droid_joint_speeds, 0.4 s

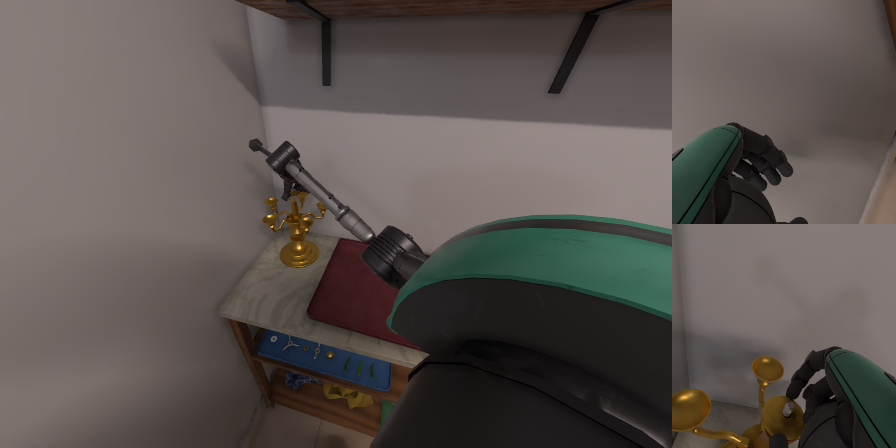R joints 48 33 -17 78 2 -90 80, 629 -442 260, 35 2 -94, 27 -96 8, 21, tips 17 23 106, 17 72 108, 7 45 63, -10 43 56, -22 42 51. L joints -41 12 0 132 3 -54 6, 268 230 -13, -3 4 -100, -100 5 3, 39, tips 15 -20 124, 21 -74 125, 4 -74 126, -12 -75 122, -28 -76 109. Torso joints 378. Base. Head -46 34. Camera 70 -64 604, 57 -59 -57, -72 -70 1

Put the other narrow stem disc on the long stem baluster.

[-0.07, -0.01, 0.00, -0.02, -0.02, 0.07, 0.04, 0.94, 0.000, 0.000, 0.000, 0.000, 0.000, 0.000, 0.000, 0.000, 0.000, 0.000, 0.000, 0.000, 0.000, 0.000, 0.000, 0.00, 0.00, 0.00, 0.00, 0.00, 0.00, 0.00, 0.59, 0.000, 0.000, 0.000, 0.000, 0.000, 0.000, 0.000, 0.000, 0.000, 0.000, 0.000, 0.000, 0.000, 0.000, 0.000, 0.000, 0.000, 0.000, 0.000, 0.00, 0.00]
